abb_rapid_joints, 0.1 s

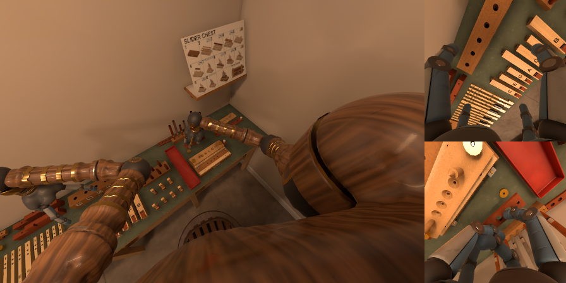R joints 51 43 -91 100 35 -86 38, 674 -159 870, 22 3 -98, 97 14 22, 0, tips 0 16 154, 38 0 180, 0 -24 114, -37 0 180. L joints -21 50 84 107 -53 -106 12, 536 541 980, 0 0 -100, 0 -100 0, 195, tips 0 110 179, 110 0 179, 0 -110 179, -110 0 179. Torso joints 483. Base. Head -25 56. Camera 101 -31 1715, 50 -24 -83, -42 -91 0
T_ROB_R: MoveAbsJ [50.8,42.7,-91.0,99.8,35.1,-86.3,38.3], vmax, fine, tool0;
T_ROB_R: g_MoveTo 0.0;
T_ROB_R: Set_thumb [0.0,16.0,153.7];
T_ROB_R: Set_index [38.0,-0.3,180.1];
T_ROB_R: Set_middle [-0.1,-23.7,113.8];
T_ROB_R: Set_ring [-37.1,-0.5,180.2];
T_ROB_L: MoveAbsJ [-21.5,50.4,84.0,107.4,-52.6,-105.5,11.5], vmax, fine, tool0;
T_ROB_L: g_MoveTo 195.4;
T_ROB_L: Set_thumb [0.0,109.7,178.8];
T_ROB_L: Set_index [109.8,0.0,178.8];
T_ROB_L: Set_middle [0.0,-109.8,178.8];
T_ROB_L: Set_ring [-109.8,0.0,178.8];
Set_torso [482.8];
Set_base [0.0,0.0,0.0];
Set_head [-25.1,56.2];

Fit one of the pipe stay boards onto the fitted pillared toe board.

T_ROB_R: MoveAbsJ [57.7,43.1,-94.6,107.9,36.1,-90.4,37.6], vmax, fine, tool0;
T_ROB_R: Set_thumb [0.0,19.9,150.2];
T_ROB_R: Set_index [21.8,0.0,173.1];
T_ROB_R: Set_middle [-0.1,-25.9,113.2];
T_ROB_R: Set_ring [-20.4,-0.9,173.2];
T_ROB_L: MoveAbsJ [-21.5,50.4,84.1,107.3,-52.5,-105.4,11.6], vmax, fine, tool0;
Set_torso [483.7];
Set_base [0.0,-0.2,0.0];
Set_head [-25.0,56.2];
